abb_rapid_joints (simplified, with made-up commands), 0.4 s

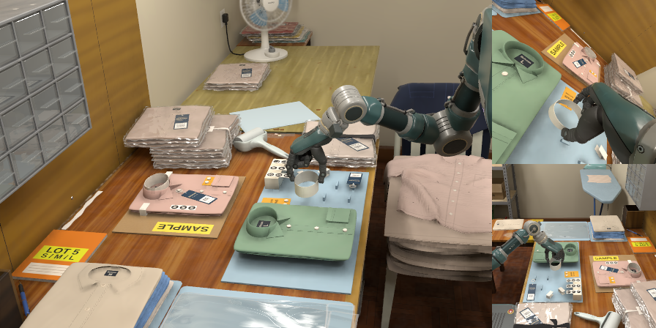R joints 12 26 -23 120 11 -86 31, 491 -135 91, 0 -1 -100, 100 0 0, 38, tips 15 10 125, 15 82 126, 6 44 68, -10 41 60, -21 40 54. Torso joints 732. Base. Camera 252 1229 796, 25 -87 -43, -97 -25 -7
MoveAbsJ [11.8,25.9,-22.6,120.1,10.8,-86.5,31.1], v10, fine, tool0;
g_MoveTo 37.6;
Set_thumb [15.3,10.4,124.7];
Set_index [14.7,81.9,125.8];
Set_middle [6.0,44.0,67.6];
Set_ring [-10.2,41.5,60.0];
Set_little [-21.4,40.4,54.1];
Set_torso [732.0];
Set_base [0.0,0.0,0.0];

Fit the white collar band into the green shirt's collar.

MoveAbsJ [26.7,12.5,-35.0,108.3,3.4,-93.0,36.6], v400, fine, tool0;
g_MoveTo 22.6;
Set_thumb [14.9,14.0,124.7];
Set_index [15.0,78.6,125.7];
Set_middle [6.0,44.0,67.5];
Set_ring [-10.4,41.8,59.8];
Set_little [-20.8,40.3,54.7];
Set_base [-0.2,0.1,0.0];
